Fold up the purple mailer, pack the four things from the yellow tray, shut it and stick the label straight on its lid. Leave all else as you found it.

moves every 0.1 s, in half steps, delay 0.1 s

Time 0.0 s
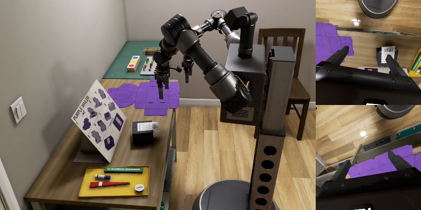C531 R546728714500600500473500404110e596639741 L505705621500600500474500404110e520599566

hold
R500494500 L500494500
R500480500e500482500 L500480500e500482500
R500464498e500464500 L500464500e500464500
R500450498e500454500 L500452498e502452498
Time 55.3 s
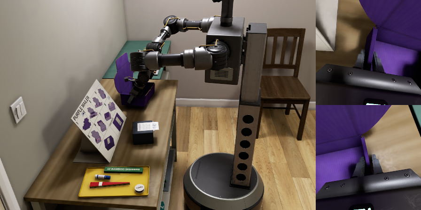C531 R463744731452587513524499597021e521652770 L449744673451586512524500597022e475652612

hold
hold
hold
L502502500
hold
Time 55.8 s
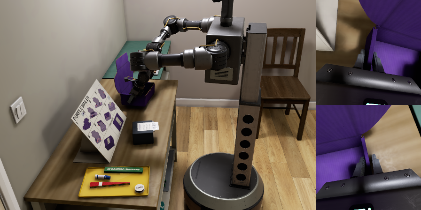C531 R463744732452587513524499597021e521652770 L449744673451586512524500597022e475652612

hold
R498502500 L500502500
R493512497502498500500 L499510496500498500500
R489524494506498499500 L497522492500498500493
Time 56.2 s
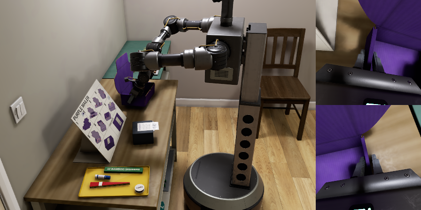C531 R463744732452587513524499597021e521652770 L449745673451586512524500597022e475652612

R487534492510496498500 L494532489500498500500
R487538494512496498500 L492536487500498500500
R491538497512498498500 L493532493500498500500
R496532501508500499500 L492526499500498500492
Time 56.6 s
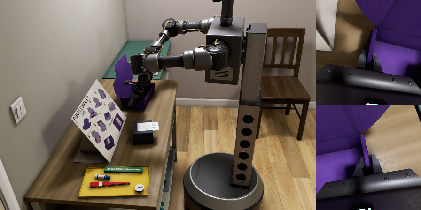C531 R460751730452586517522493597021e519656764 L448750671451587512523500597015e476657611

R499526504 L494522501
L495526505
hold
L495526505500500500497
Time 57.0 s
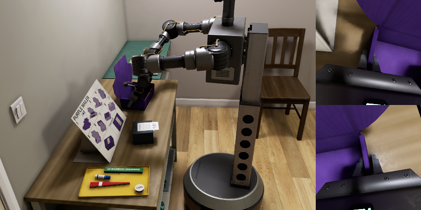C531 R460753730455587519521490597021e518658762 L447752671451587511522500598009e476658611

hold
hold
R494522503503502506500 L491532506500502500500
R492526503503504506500 L487538506500502500511
R492528503 L485540506
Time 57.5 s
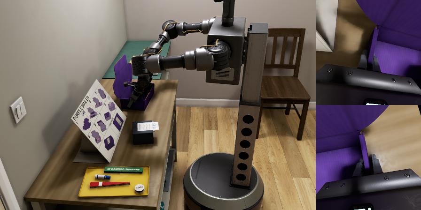C531 R460753730456588519522490597021e517658761 L447752671451587511523500597009e476658611

R492530501 L485544506
R492532503 L483538505
R490534504
R490536504 L480538501495498509500
